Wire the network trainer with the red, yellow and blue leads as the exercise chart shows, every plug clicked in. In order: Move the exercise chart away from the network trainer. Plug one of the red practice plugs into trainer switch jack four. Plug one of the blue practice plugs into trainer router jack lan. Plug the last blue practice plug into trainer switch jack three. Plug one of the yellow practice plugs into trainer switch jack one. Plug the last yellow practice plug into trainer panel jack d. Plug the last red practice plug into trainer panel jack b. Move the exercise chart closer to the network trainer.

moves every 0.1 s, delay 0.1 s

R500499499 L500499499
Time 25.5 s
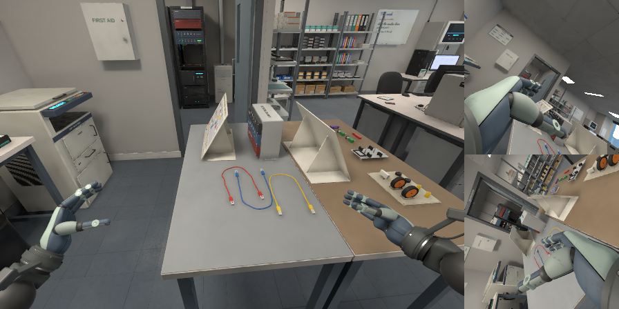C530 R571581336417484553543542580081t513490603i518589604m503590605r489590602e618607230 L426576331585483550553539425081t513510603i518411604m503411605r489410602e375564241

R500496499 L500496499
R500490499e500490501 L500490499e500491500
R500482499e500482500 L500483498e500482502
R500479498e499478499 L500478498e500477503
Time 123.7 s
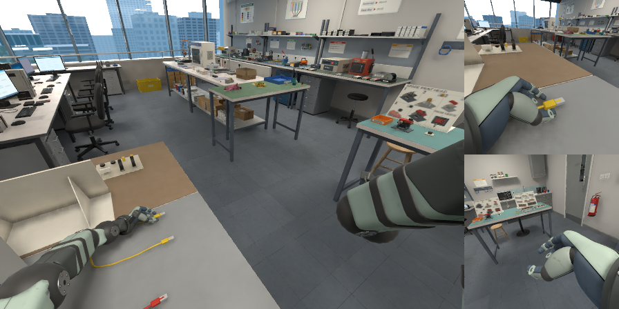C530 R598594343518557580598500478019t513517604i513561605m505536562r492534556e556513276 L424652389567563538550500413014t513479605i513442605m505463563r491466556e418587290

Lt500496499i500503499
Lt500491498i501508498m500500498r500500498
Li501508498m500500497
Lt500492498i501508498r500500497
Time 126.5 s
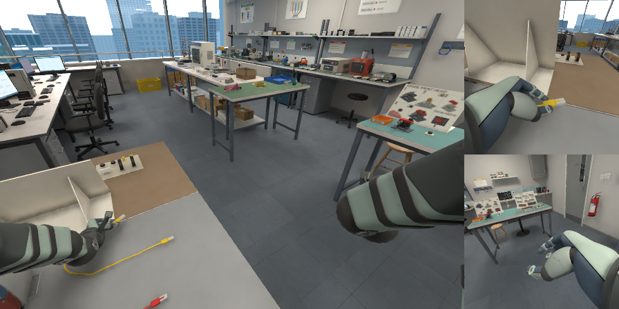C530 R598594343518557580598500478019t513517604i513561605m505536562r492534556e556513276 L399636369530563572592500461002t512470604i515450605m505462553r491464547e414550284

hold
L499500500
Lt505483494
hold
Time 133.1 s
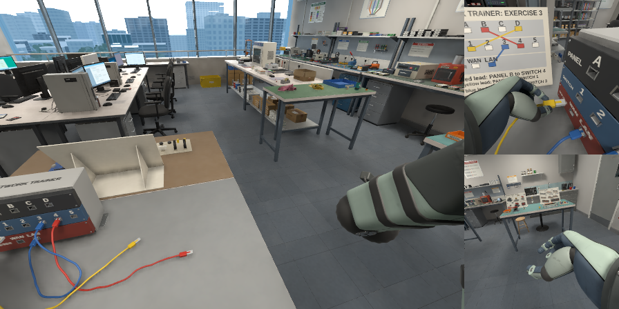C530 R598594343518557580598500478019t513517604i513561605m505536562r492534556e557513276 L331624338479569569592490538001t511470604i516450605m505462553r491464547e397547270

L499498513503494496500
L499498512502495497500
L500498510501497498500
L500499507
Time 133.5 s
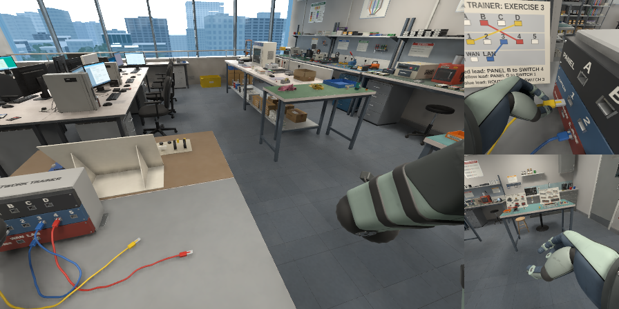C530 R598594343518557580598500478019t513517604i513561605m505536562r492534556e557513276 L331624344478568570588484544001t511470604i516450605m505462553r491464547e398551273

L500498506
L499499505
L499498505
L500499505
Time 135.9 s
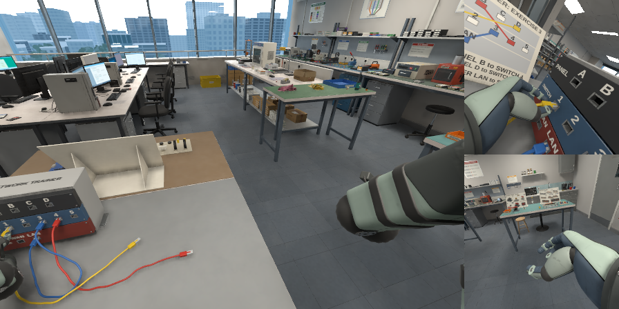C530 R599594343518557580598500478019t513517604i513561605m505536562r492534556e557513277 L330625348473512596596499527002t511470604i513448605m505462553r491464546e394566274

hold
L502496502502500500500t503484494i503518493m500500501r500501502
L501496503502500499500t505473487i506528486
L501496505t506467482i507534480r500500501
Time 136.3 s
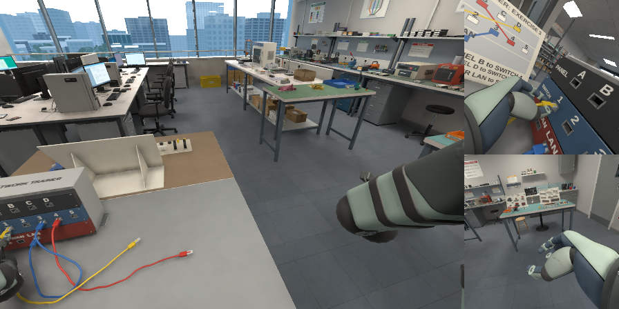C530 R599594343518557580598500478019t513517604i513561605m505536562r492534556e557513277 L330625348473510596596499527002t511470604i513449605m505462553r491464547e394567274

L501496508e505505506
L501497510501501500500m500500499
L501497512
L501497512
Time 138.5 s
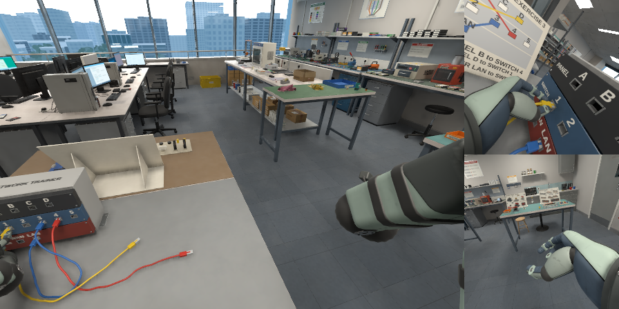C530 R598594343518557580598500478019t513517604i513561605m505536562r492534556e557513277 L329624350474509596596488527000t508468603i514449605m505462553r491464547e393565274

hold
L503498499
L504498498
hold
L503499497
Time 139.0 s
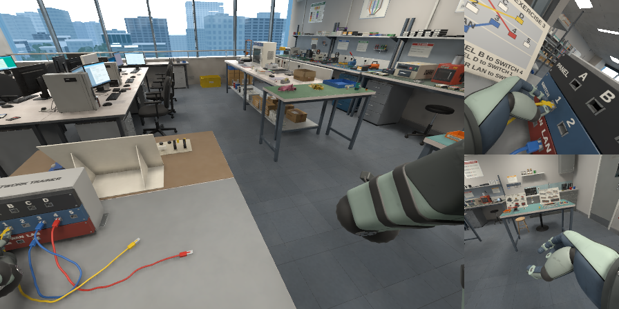C530 R599594343518557580598500478019t513517604i513561605m505536562r492534556e557513276 L330624349474509596596488527000t508468603i514449605m505462553r491464547e393565273

hold
hold
L502498498
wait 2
L502498498
Lt508470484i506532482
L503498497t506483492i503520491m500501503r500501503
L503498496t505503500i500500499m500501504r500502506
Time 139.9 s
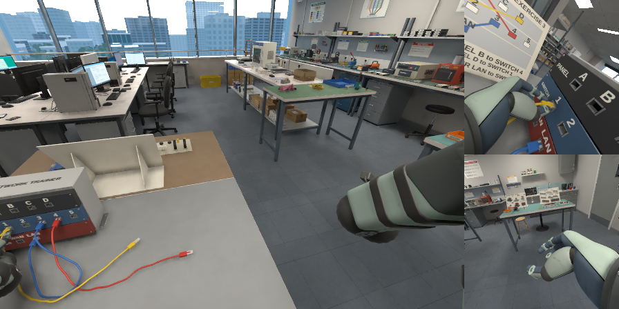C530 R599594343518557580598500478019t513517604i513561605m505536562r492534556e557513276 L330624349475509596596488526000t508468603i514449605m505462553r491464547e393565273

L503499496t504514501i499490500m500501508r500501505
Lt505514501i500489500m500500505r500501506
Lt502512501i499490500r500501506
Lt501505500i500497500m500500502r500500506
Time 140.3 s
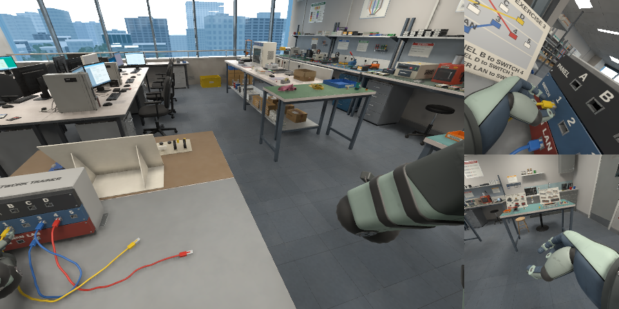C530 R598594343518557580598500478019t513517604i513561605m505536562r492534556e556513276 L330624349475509596596488526016t513480604i513440605m505464560r492466553e393564273

L500500500500500499500t500501500m500500503r500500504
Lt499499500
Li500501500
L501498498r500499500
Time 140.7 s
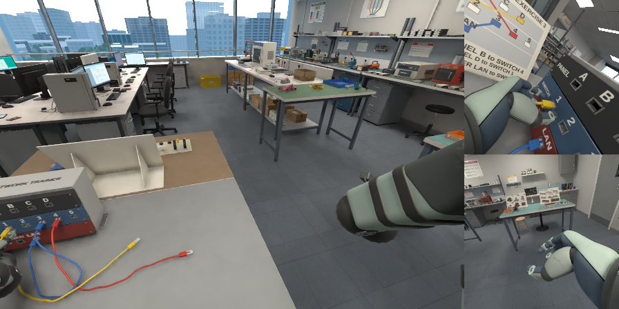C530 R598594343518557580598500478019t513517604i513561605m505536562r492534556e557513276 L330624349475509596596487526019t513483604i513438605m505464562r492467558e393564273

hold
L501497496r500499499
L502495490
L506490481
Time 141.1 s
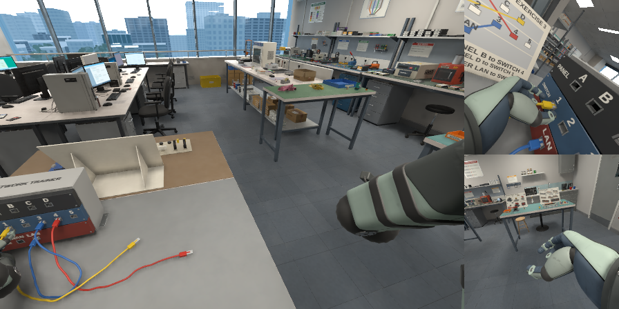C530 R598594343518557580598500478019t513517604i513561605m505536562r492534556e556513276 L330623348475509596596487526019t512482604i513439605m505464563r492466557e393563272

L514482470r500500499
L522479466499502501500
L530484474494508502500
L535491486489512503500e524469508
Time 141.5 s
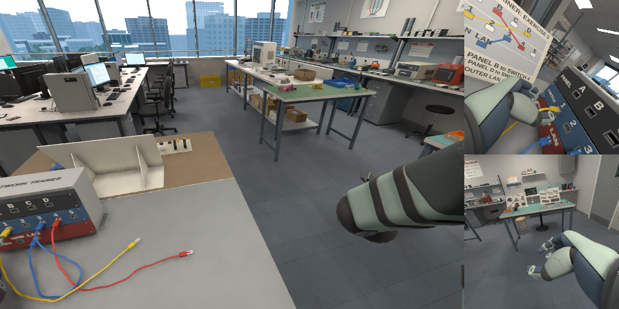C530 R599594343518557580598500478019t513517604i513561605m505536562r492534556e557513276 L337618336477511597596488524019t512482604i513439605m505464563r492466556e392552266

L538495495487514503500e530474515
L541497498487514503500e532477515
L541497498487514502500e532480514
L540497497487513503500e533483514
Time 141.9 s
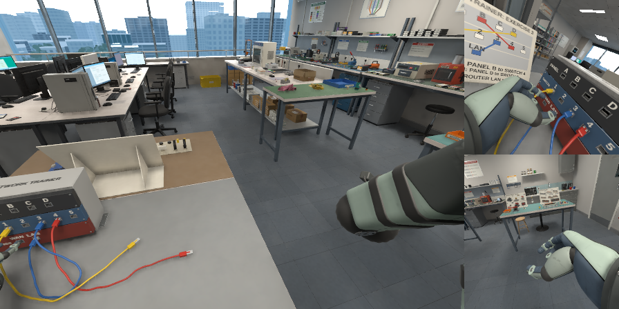C530 R598594343518557580598500478019t513517604i513561605m505536562r492534556e556513276 L353617334495528596600496506019t512482604i513439605m505464563r492466556e402540270

L539499498487513503500
L540502501488514503500
L541505504488514502500
L543508506489515502500
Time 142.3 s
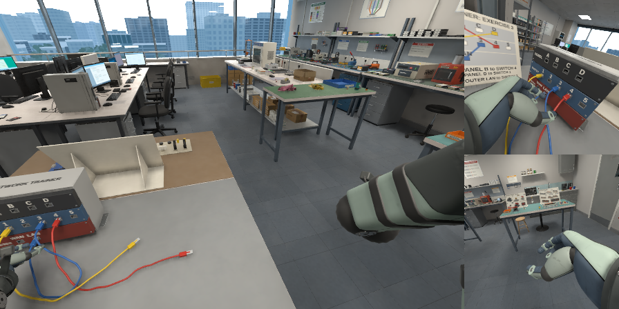C530 R598594343518557580598500478019t513517604i513561605m505536562r492534556e556513276 L370618334511545589599499488019t512482604i513439605m505464563r492466556e415534275

L546511509491515502500
L548515512493515502500e522506514
L548519515493515502500
L545521517493515503500
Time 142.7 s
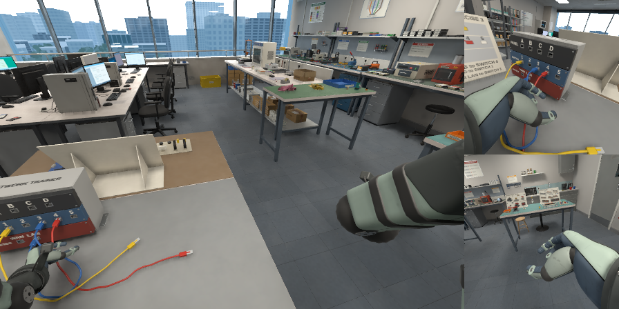C530 R598594343518557580598500478019t513517604i513561605m505536562r492534556e556513276 L387622337525555579595500470019t512482604i513439605m505464563r492466556e424534279

L541523518493514503500
L533526516495512502500
L522528512497507500500
L513527509
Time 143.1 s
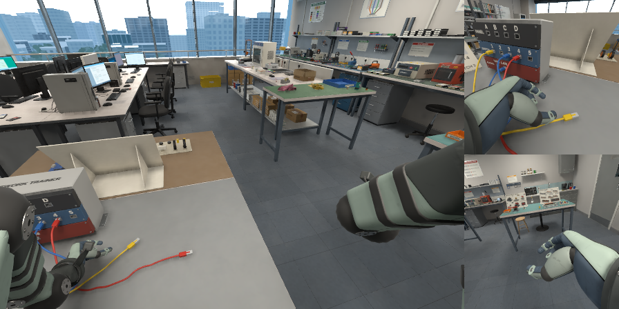C530 R598594343518557580598500478019t513517604i513561605m505536562r492534556e556513276 L405634344538564567587500450019t512482604i513439605m505464563r492466556e431540285

L507522506500500500500
L503516503e502516508
L501507501
hold
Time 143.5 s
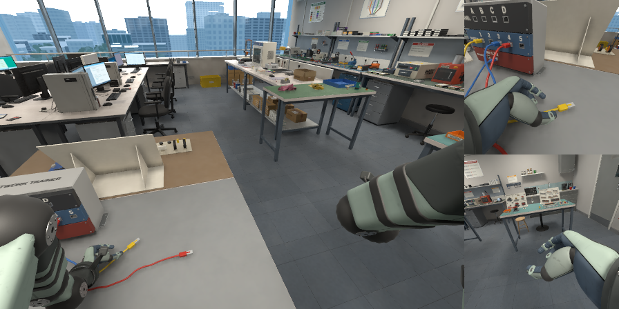C530 R598594343518557580598500478019t513517604i513561605m505536562r492534556e556513276 L408643347539564566586499450019t512482604i513439605m505464563r492466556e432547289

hold
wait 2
L500500499
L499500500
hold
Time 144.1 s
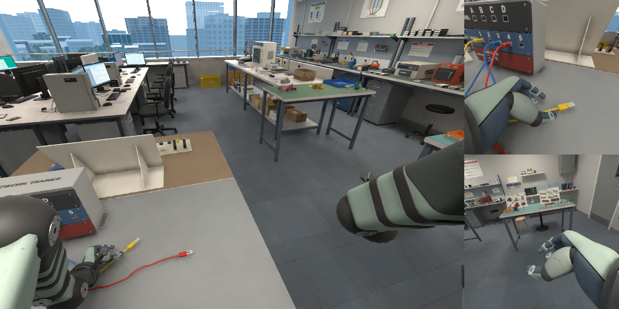C530 R598594343518557580598500478019t513517604i513561605m505536562r492534556e556513276 L408643347539564566587499450019t512482604i513439605m505464563r492466556e432548289

hold
hold
L503503507500501500500
L507507515500503501500t500498500i500501500
L509511521500504501500t500497500i500502500
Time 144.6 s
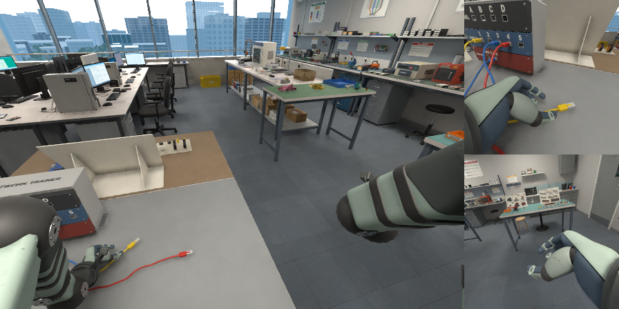C530 R598594343518557580598500478019t513517604i513561605m505536562r492534556e556513276 L409644348539564566586499450019t512482604i513439605m505464563r492466556e432549290

L509514521500505500500t501489498i501511498m500500498r500500498
L506514514t500499500i500502500m500499500r500501500
L502513504t501493499i501507499m500500499r500500499
L500509499501500501500t499504501i499496501m500500501r500500501
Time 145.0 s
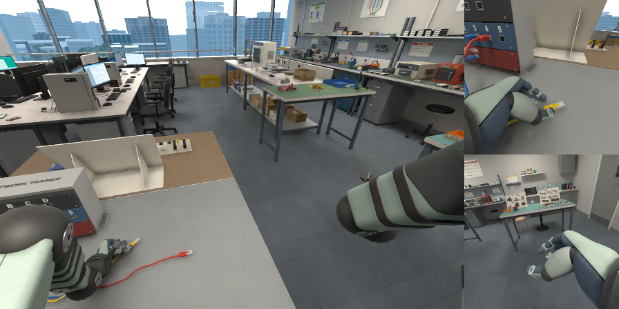C530 R598594343518557580598500478019t513517604i513561605m505536562r492534556e556513276 L412649356543564563583499445009t513476604i513445604m505464561r492466555e432555292

L500505498t500504501
hold
hold
L500500499
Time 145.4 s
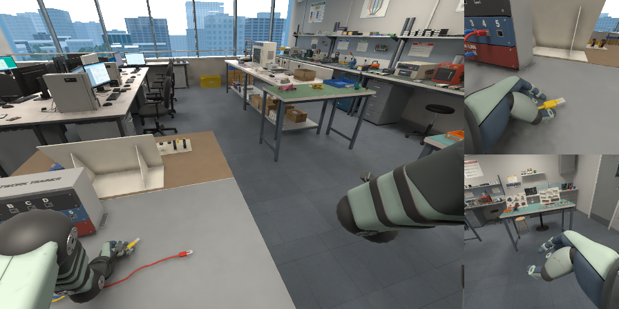C530 R598594343518557580598500478019t513517604i513561605m505536562r492534556e556513276 L412652356542564564583500445014t513479605i513442605m505464562r492466556e432558293

Lt499502500
Lt499497500i500504500
Lt499495499i500504499
L501500498t500490498i501508498m500500498r500500498
Lt500490498i501508498m500500497
L500499499t500491497i501507498r500500497
Lt499495499i500503500m500500497
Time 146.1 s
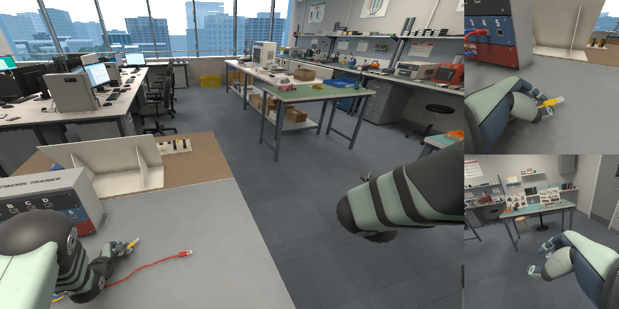C530 R598594343518557580598500478019t513517604i513561605m505536562r492534556e556513276 L412652356542564564583500445006t514473604i513447604m505464561r492466555e432558293

L499496499t500496499i501504499m500500497r500500498
L500491499t500496499r500500498
L499483498500498500500t500495499m500500497r500500498
L496476496500496500500i500505499r500500498
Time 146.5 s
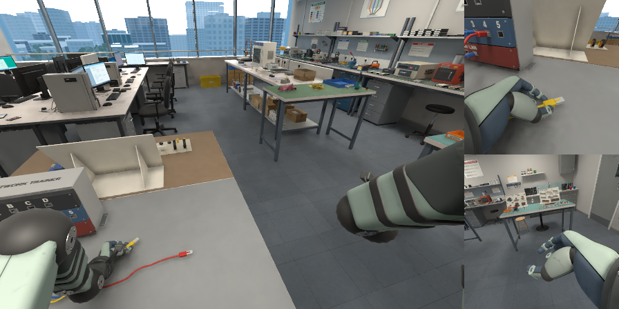C530 R598594343518557580598500478019t513517604i513561605m505536562r492534556e556513276 L412651356542564564583500445003t513471603i514448604m505463557r492466552e432556292

L491468493500491499500m500500498r500500498e505471490
L485462490500485499500m500500498r500499498
L481458488500482500500t501494499m500499498r500499498
L476458487500481500500t501493498i501507498
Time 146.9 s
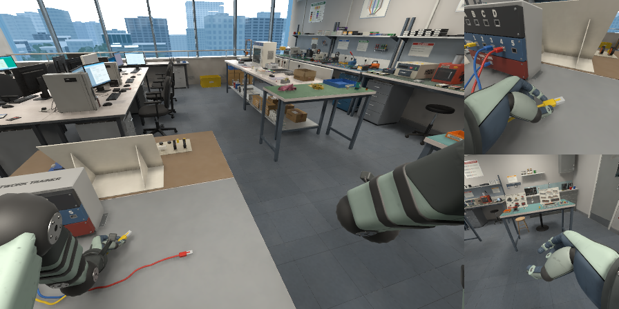C530 R598594343518557580598500478019t513517604i513561605m505536562r492534556e556513276 L408638354534564569590500455003t513471604i513448605m505463555r492466549e433545288

L472461489500481500500t501491497i502509497r500499499
L471465490500480500500t500493498i501507498r500499499
L470468491500480500500t500492497i501509497
L469470492500481500500t500494498i500507498e508488492
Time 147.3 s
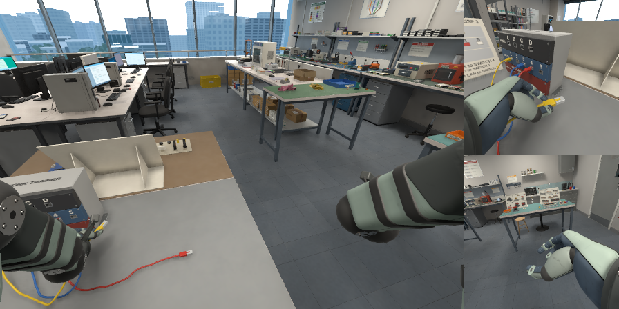C530 R598594343518557580598500478019t513517604i513561605m505536562r492534556e556513276 L396622350514564575598499482003t513471604i514448605m505462553r492464548e435532281

L467472491500481501500t501495498i501506498
L466474489499482501500
L463479485496484500500
L458483481493485499500
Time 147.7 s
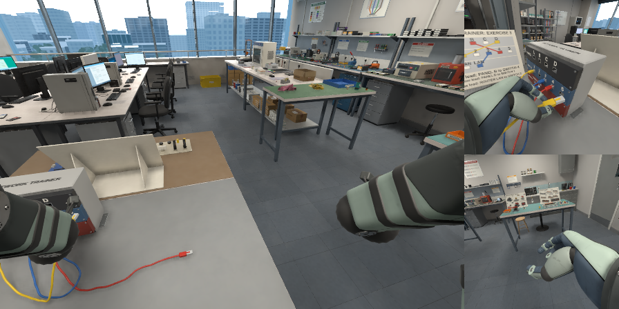C530 R598594343518557580598500478019t513517604i513561605m505536562r492534556e556513276 L382611347494565576600500509003t513471604i513449604m506462553r492464547e437527277

L460489486493489498500
L468495499495493499500
L479500510497496500500
L489502515
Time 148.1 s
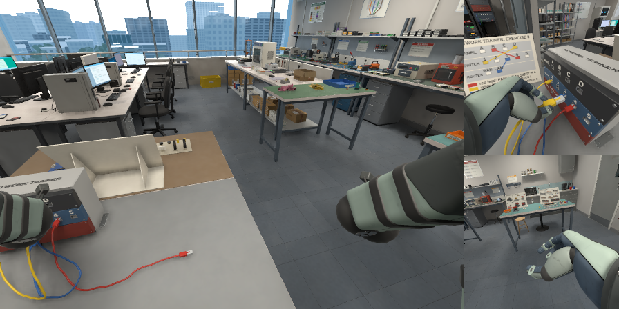C530 R598594343518557580598500478019t513517604i513561605m505536562r492534556e556513277 L366606343483571568597499525003t513471603i513449604m506462553r492464547e432527275

L496501512
hold
hold
hold
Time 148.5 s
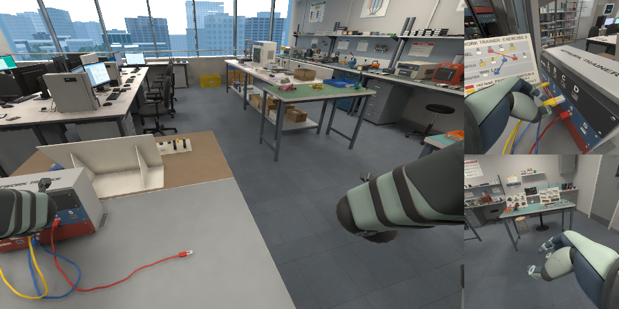C530 R598594343518557580598500478019t513517604i513561605m505536562r492534556e556513276 L363607347482572567596500526003t513471603i513449604m506462553r492464547e430530278

hold
L499501504t500492498i501507498
L498502509499501500500t500490497i501508497
L497503512i501509497
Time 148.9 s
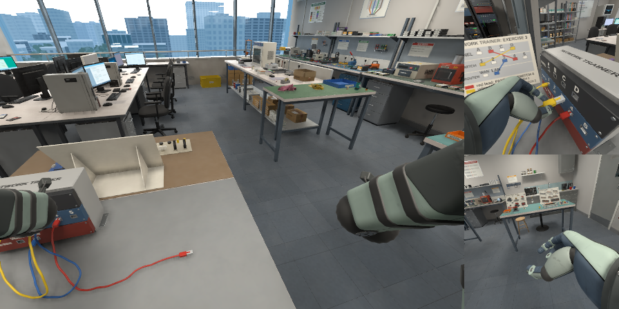C530 R598594343518557580598500478019t513517604i513561605m505536562r492534556e556513276 L363607348482572567596500526003t513471603i513449604m506462553r492464547e430531279

L497503513499501501500
L498502511499501501500
L498500508
L498499506
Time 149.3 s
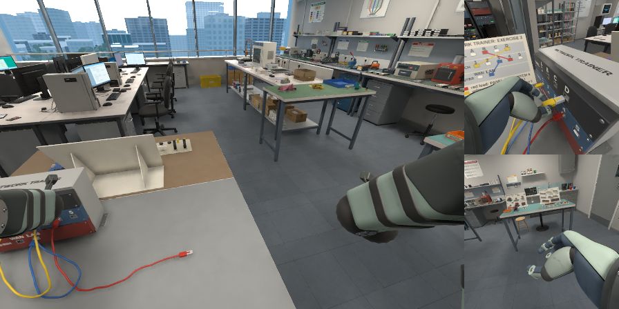C530 R598594343518557580598500478019t513517604i513561605m505536562r492534556e556513276 L362609353482573566597501525003t513471603i513449604m506462553r492464547e429535281

L498499505
L499499505
L499499505t502489497i502510497
Lt503487496i502513496
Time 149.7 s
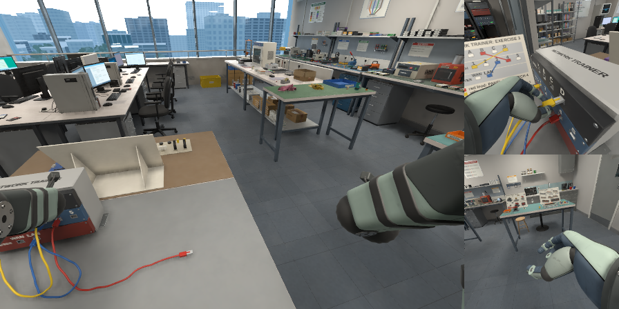C530 R598594343518557580598500478019t513517604i513561605m505536562r492534556e556513276 L361608356482573566597501525002t512470603i513449604m506462553r492464547e429537283

Lt504485494i503516494
Lt504483493i503519492
Lt504480492i504521491
L501499501502500500500t504481492i504520491
